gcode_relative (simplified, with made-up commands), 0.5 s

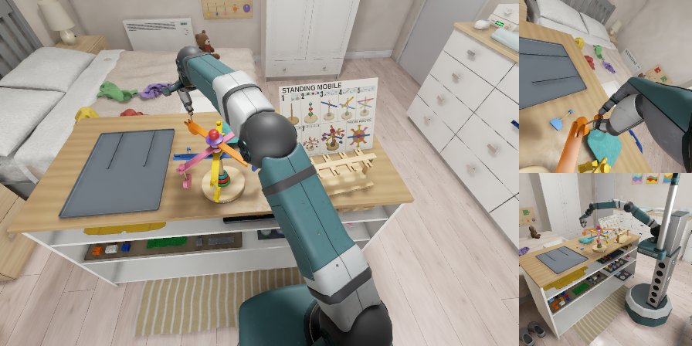R 731 346 1047, 2 1 -100, 90 44 3, 5, tips 15 29 125, 16 55 126, 7 43 68. Base. Head -6 50. Camera 17 166 1525, 64 -6 -77, -10 -100 0

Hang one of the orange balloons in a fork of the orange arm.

G91 G1 X-21.0 Y16.5 Z0.7 A-0.2 B-0.1 C2.0 S0.0
